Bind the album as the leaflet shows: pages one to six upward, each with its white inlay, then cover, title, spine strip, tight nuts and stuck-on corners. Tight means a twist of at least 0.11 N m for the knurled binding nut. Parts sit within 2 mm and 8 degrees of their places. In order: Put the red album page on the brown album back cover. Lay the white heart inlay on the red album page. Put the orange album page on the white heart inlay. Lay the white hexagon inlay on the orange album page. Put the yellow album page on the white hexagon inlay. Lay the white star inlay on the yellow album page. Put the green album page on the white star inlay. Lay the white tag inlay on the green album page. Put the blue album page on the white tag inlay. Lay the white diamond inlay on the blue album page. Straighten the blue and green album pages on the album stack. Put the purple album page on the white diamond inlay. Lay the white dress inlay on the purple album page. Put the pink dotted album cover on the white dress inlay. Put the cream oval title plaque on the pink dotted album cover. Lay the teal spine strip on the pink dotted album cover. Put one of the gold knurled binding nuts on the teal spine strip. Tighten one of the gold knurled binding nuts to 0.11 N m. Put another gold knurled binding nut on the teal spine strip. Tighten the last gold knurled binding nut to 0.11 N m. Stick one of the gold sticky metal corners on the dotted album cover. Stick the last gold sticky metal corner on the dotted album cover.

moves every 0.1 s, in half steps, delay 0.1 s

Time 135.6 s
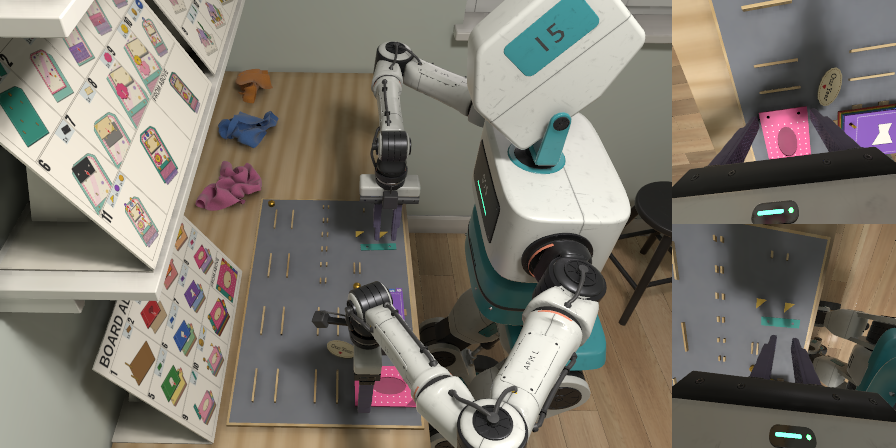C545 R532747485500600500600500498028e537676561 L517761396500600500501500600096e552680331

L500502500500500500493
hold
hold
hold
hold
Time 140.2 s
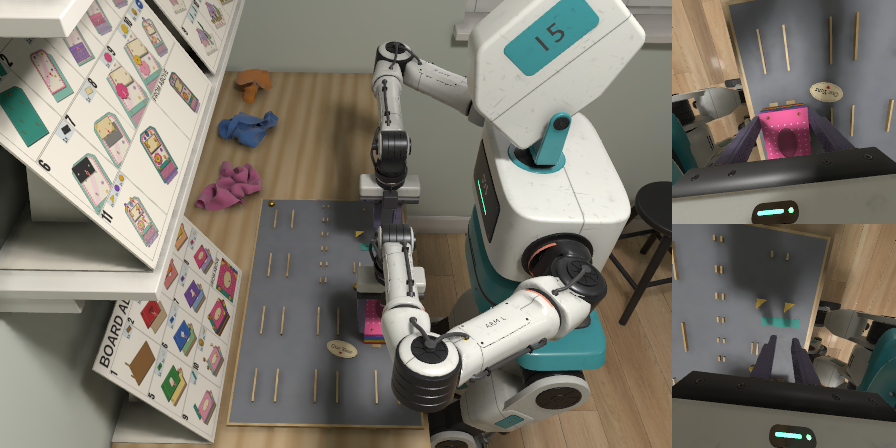C545 R532748486500600500600500498028e537676561 L529755425500600500400500501087e532672352

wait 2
L500502500
L500504500
L500504500
L500502500500500500510
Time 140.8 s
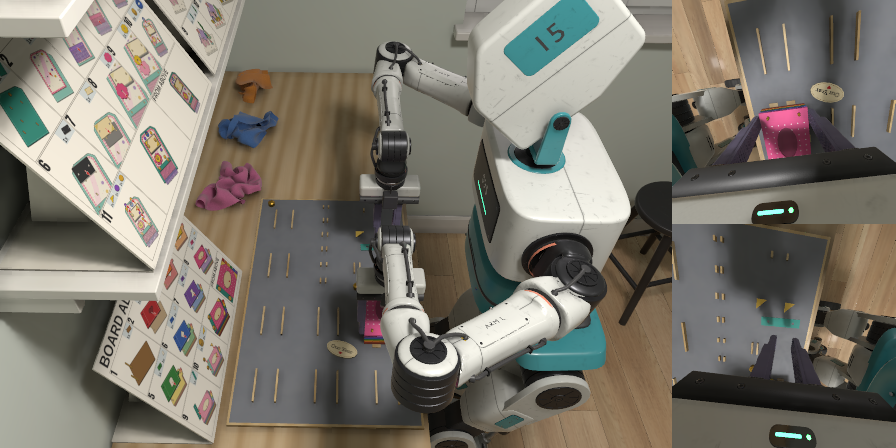C545 R532748486500600500600500498028e537676561 L529755425500600500400500501087e532673352

hold
hold
hold
hold
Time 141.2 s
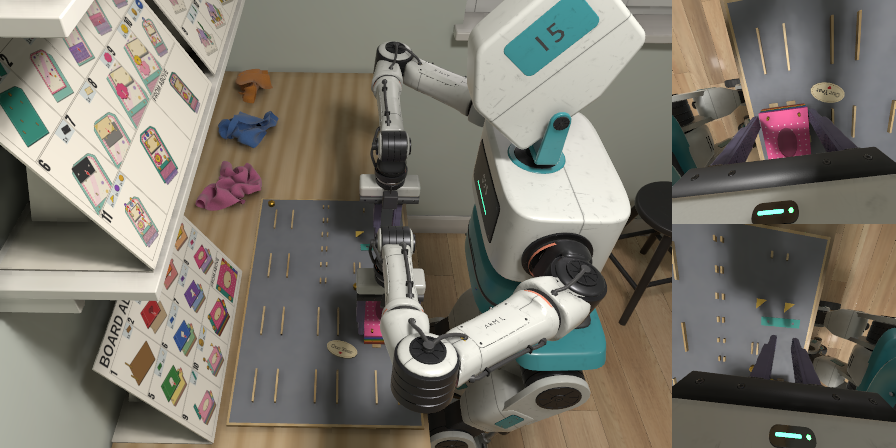C545 R532748486500600500600500498028e537676561 L529756425500600500400500501097e532673352

hold
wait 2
R494512515500496500540 L500482500
R488524528500492500540 L498466499500506500460
R489524529500492500540 L488470496500534500460e507480497
